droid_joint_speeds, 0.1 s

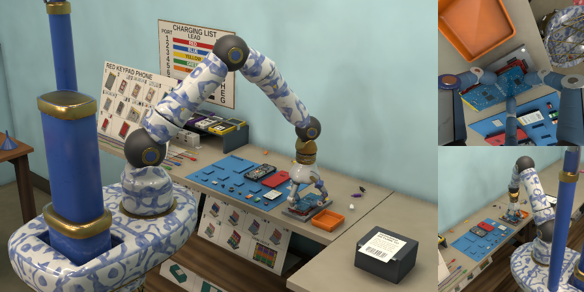R joints 26 39 -8 103 9 39 -159, 464 -248 24, -1 1 -100, -50 86 1, 47, tips 0 -32 134, 27 16 134, -27 16 134. Torso joints 511. Base. Camera -786 -1014 838, 69 61 -39, 66 -75 0

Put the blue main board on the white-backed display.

[0.00, 0.04, 0.00, 0.02, 0.01, -0.06, 0.03, 0.77, 0.000, 0.000, 0.000, 0.000, 0.000, 0.000, 0.000, 0.000, 0.000, 0.000, 0.000, 0.000, 0.00]
